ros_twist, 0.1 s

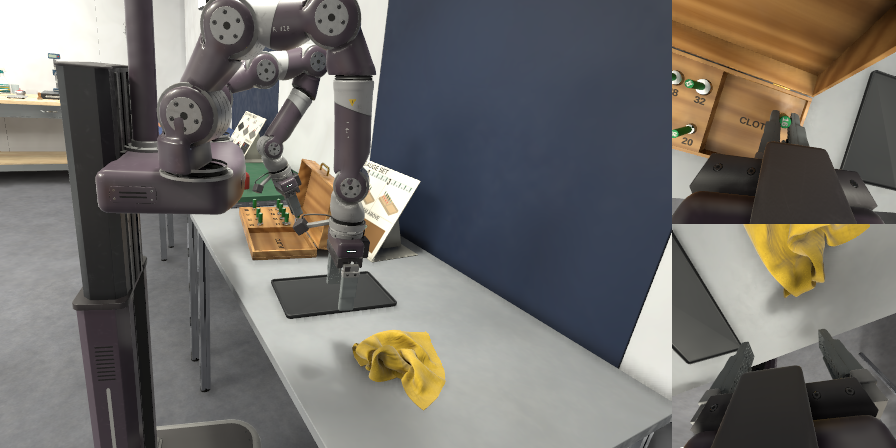R 338 -267 152, -1 0 -100, 1 -100 0, 94. L 324 271 140, 41 9 -91, 24 -97 1, 14. Base. Camera 128 -992 562, 24 91 -34, 97 -22 9

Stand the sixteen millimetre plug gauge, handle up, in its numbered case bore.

right_twist: {linear: {x: 0.000, y: 0.000, z: 0.000}, angular: {x: 0.00, y: 0.00, z: 0.00}}
right_gripper: {position: 0.094}
left_twist: {linear: {x: -0.106, y: 0.271, z: -0.005}, angular: {x: 0.04, y: 0.01, z: 0.49}}
left_gripper: {position: 0.000}
cmd_vel: {linear: {x: 0.000, y: 0.000}, angular: {z: 0.00}}
